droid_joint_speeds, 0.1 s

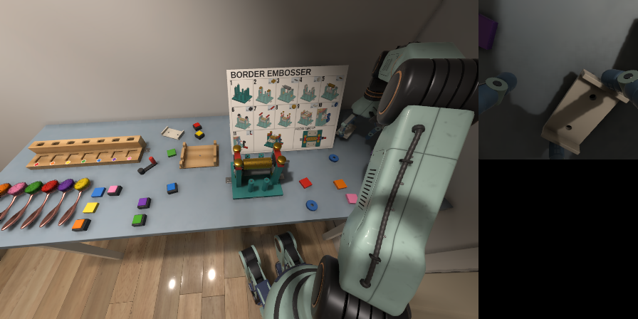R joints 48 32 68 4 73 -73, 385 -441 42, -11 -5 -99, 90 42 -12, 95, tips 0 -54 147, 50 26 146, -49 26 147. Torso joints 72. Base. Camera 77 185 507, 57 -20 -80, -34 -94 0

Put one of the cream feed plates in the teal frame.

[0.00, 0.00, 0.00, 0.00, 0.01, 0.00, 0.44, 0.000, 0.000, 0.000, -0.017, 0.005, -0.003, 0.011, -0.001, -0.003, 0.000, 0.000, 0.000, 0.00]
